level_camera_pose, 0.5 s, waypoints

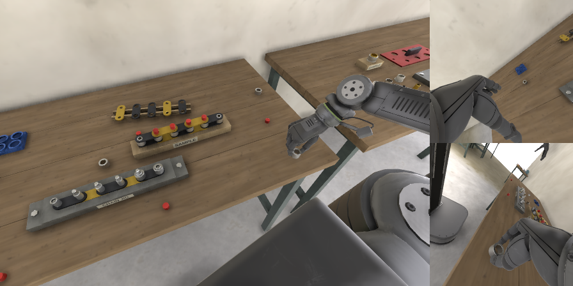R 228 469 343, 0 100 0, -98 0 -22, 12, tips 13 21 105, 13 53 106, 5 37 57, -8 34 51, -18 33 46. L -567 224 63, 0 100 0, 54 0 -84, 81, tips 13 10 103, 18 -89 104, 3 -90 105, -11 -90 102, -24 -88 86. Base. Head -33 51. Camera 526, 0 78 62, 100 0 0
R557617336500600500402500478012t500500500i500500500m500500500r500500500l500500500 L358556266500600500554500416081t500500500i500500500m500500500r500500500l500500500 B500500500 E500500

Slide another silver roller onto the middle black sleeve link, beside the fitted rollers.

R532606336500600500403500477000t501508498i501491498m500500498r500501498l500501498
